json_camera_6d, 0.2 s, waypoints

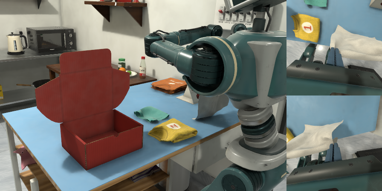R 466 -123 1357, -1 95 30, 78 -18 59, 2. L 302 -86 1237, -4 94 34, 81 -17 56, 2. Base. Camera 570, 3 -94 -33
{"right": {"position": [0.466, -0.123, 1.357], "rotation": [-0.621, -0.241, 0.746, 0.784, -0.184, 0.593], "gripper": 0.002}, "left": {"position": [0.302, -0.086, 1.237], "rotation": [-0.586, -0.297, 0.754, 0.809, -0.169, 0.562], "gripper": 0.002}, "base": [0.000, 0.000, 0.000]}

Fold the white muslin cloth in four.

{"right": {"position": [0.463, -0.151, 1.346], "rotation": [-0.621, -0.239, 0.747, 0.784, -0.184, 0.593], "gripper": 0.005}, "left": {"position": [0.302, -0.113, 1.224], "rotation": [-0.575, -0.297, 0.762, 0.817, -0.164, 0.552], "gripper": 0.005}, "base": [0.000, 0.000, 0.000]}
